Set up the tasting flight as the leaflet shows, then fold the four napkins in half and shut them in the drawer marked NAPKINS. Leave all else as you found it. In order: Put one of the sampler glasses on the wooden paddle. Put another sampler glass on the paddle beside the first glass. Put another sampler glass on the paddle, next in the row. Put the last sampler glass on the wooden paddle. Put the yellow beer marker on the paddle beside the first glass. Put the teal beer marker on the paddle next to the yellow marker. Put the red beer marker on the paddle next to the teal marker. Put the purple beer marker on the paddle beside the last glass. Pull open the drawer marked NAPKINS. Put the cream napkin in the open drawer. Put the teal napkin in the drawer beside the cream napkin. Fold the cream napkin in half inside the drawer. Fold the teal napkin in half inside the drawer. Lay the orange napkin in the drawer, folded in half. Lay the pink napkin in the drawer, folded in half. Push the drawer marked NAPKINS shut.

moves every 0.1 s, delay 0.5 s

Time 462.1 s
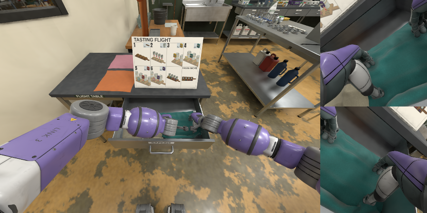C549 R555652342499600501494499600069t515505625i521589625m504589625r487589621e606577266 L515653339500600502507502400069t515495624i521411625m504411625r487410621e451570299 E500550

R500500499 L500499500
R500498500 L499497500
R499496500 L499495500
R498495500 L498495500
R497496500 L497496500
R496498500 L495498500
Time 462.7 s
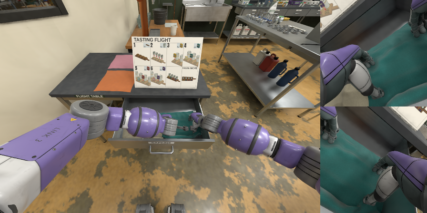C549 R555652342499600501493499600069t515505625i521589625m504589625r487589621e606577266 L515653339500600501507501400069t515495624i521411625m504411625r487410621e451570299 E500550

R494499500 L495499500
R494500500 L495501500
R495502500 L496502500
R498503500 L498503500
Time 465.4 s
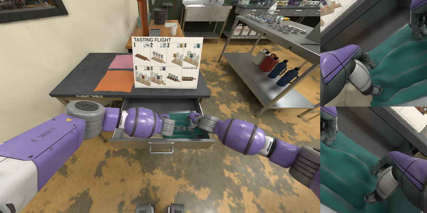C549 R552653342499600501494499600054t514509624i521577625m504578625r487577621e604578267 L512653339500600501507501400049t515487624i521423625m504422625r487422621e448570299 E500550

Rt500506500i500495500m500495500r500496500 Lt500496500i500505500m500505500r500505500
Rt500505500i500494500m500495500r500496500 Lt500496500i500505500m500505500r500505500
Rt500505500i500494500m500495500r500496500 Lt500496500i500505500m500505500r500505500
Rt501505500i500494500m500495500r500496500 Lt500496500i500505500m500505500r500505500
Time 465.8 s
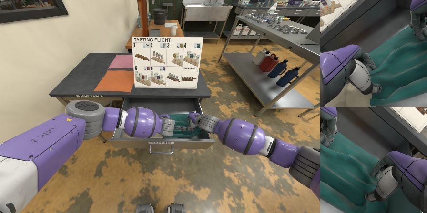C549 R552653342499600501494499600042t515514624i521571625m504571625r487570621e604578267 L512653339500600501507501400038t515483624i521430625m504429625r487429621e448570299 E500550

Rt501505500i500494500m500495500r500496500 Lt500496500i500505500m500505500r500505500
Rt500506500i500494500m500495500r500496500 Lt500496500i500506500m500505500r500505500
Rt500505500i500494500m500495500r500496500 Lt500496500i500506500m500505500r500505500
Rt500505500i500494500m500495500r500496500 Lt500496501i500506500m500505500r500505500
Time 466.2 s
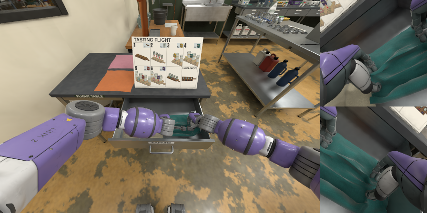C549 R552653342499600501494499600031t514519624i521564626m504565625r488565621e604578267 L512653339500600502507502400028t515479624i521436626m504435625r487435621e448570299 E500550

Rt500505500i500494499m500495500r500496500 Lt501495500i500506499m500505500r500505500
Rt500506500i500494499m500495500r500496500 Lt501494500i500506499m500505500r500505500
Rt500506500i500494499m500495500r500496500 Lt501493500i500506499m500505500r500505500
Rt500506500m500495500r500495500 Lm500505500r500505500
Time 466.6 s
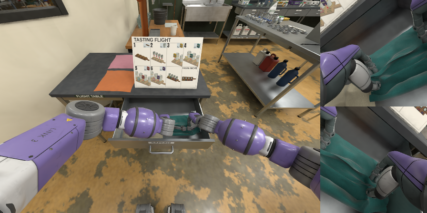C549 R552653342499600501494499600021t515523624i521558626m504559625r488561621e604578267 L512653339500600502507502400019t515476624i521441626m504440625r487440622e448570299 E500550

Rt500506500m500495500r500495500 Lt500494500i500504499m500505500r500505500
Rt500507500r500495500 Lt500493500m500504500
Rt501505499i500499499m500499499r500495500 Lt500493500
Rt501511497i500496498m500497498 Lt500494499i499503499m500502499
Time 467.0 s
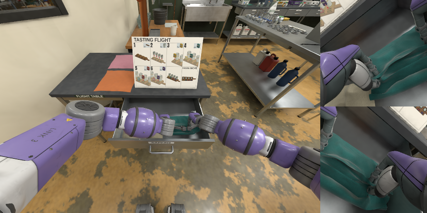C549 R552653342499600501494499600009t515528624i521551625m504553625r487556621e604578267 L512653339500600502507502400008t515471624i521448625m504447625r487447622e448570299 E500550

Rt502515496i499494498m501495498 Lt500489497i499505498m500504498
Lt501485495i499508497m500505497
hold
Rm500496498
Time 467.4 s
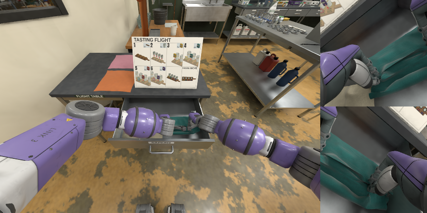C549 R551652342499600501494499600002t514531625i521547624m504549626r487550622e604578267 L512652339500600502507502400000t515467625i521452625m504451626r487453622e448570299 E500550

hold
hold
hold
hold
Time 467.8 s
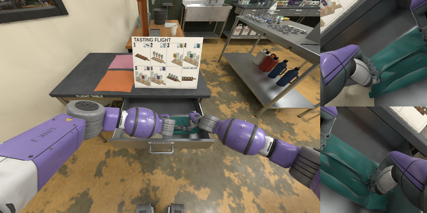C549 R551652342499600501494499600000t514533625i521547624m504548626r487547622e604578267 L512652339500600502507502400000t515466625i521451625m504452626r487453622e448570299 E500550

R501502500 L499502500
R501501500 L499501500
R500499500 L499499500
R500496500 L499496500
R500494500 L499495500
R501494500 L500494500
R501495500 L500494500
R500494500 L500494500e500493503
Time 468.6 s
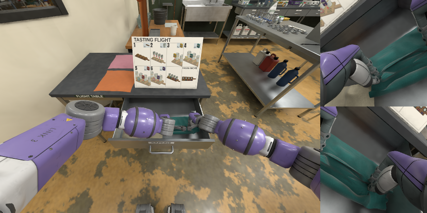C549 R552652342499600501493499600000t514533625i521547625m504548626r487547621e604578267 L512652339500600502507502400000t515466625i522452625m503452626r487453622e448570299 E500550

R500490499 L500491500500501500500
R500488498500501499500 L500488500
R500487497 L499486499499501500500
R499486498499501500500e505492502 L499486499
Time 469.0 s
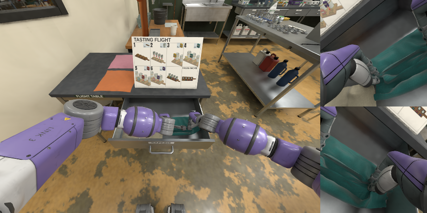C549 R552650342499600501494499600000t514534625i521548625m504548626r487547621e605578266 L512650339500600502507502400000t515466625i522452625m503452626r487453622e447569299 E500550

R500484498e505491503 L500485500499502500500
R500484499499502500500e505492502 L500485500
R500485498 L500484500499501500500
R500484498499501500500 L500484499499501500500
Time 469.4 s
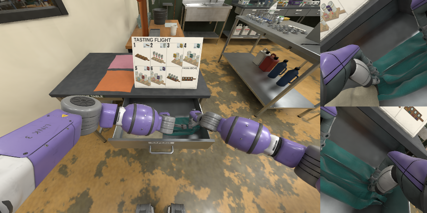C549 R551646341500600502494498600000t515534625i521548625m504548626r487547622e606576266 L512646339500600502506502400000t515466625i522452625m503452626r487453622e446565301 E500550

R500483498499501500500 L500483499
R500482498 L500482499500502501500
R500481497500501500500 L500481499e496487504
R500481497500502500500 L500480499500501500500e496486504
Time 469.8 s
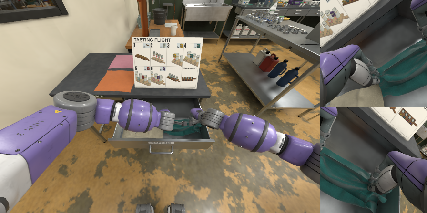C549 R552640340500600501496499600000t515534625i521548625m504548626r487547622e608573267 L512641339500600501504501400000t515466625i522452625m503452626r487453622e444563302 E500550

R500481497 L499481500500501500500
R499481498500501500500 L499481500
R499485498 L500485499500501500500
R500490499500501500500 L500489500500501500500
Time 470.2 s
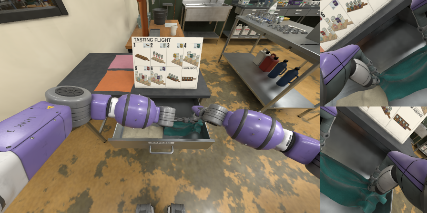C549 R551632339500600500498500600000t515534625i521548625m504548626r487547622e610570267 L512632338500600500502500400000t515466625i522452625m503452626r487453622e442557303 E500550

R500494499
L500498500
R500500500
L500500500
